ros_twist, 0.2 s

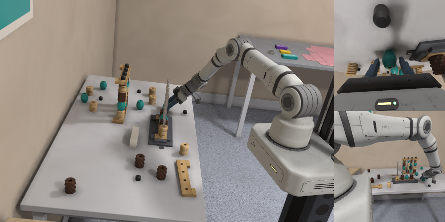R 322 -696 36, 64 -19 -74, 29 96 0, 57. Base. Camera 876 996 916, -28 -84 -46, -96 25 12

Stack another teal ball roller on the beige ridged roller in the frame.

twist: {linear: {x: 0.005, y: -0.004, z: -0.029}, angular: {x: 0.00, y: 0.00, z: 0.00}}
gripper: {position: 0.057}
cmd_vel: {linear: {x: 0.000, y: 0.000}, angular: {z: 0.00}}
